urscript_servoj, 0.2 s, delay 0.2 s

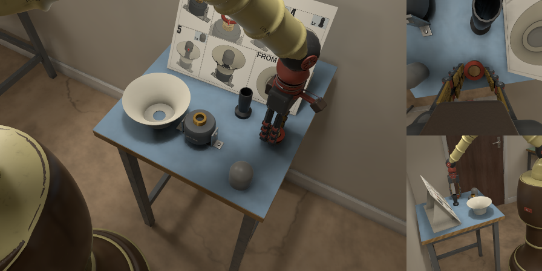R joints 59 42 30 64 0 43 -121, 395 -594 36, 0 0 -100, 89 -46 1, 54. Torso joints 266. Camera -170 -491 795, 56 9 -83, 17 -99 1
servoj([1.0219, 0.7408, 0.5238, 1.1226, 0.0034, 0.7437, -2.1117])
rq_move(151)
set_torso([0.266])

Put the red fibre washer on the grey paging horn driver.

servoj([1.0213, 0.7316, 0.5221, 1.1276, 0.0029, 0.7508, -2.1107])
rq_move(164)
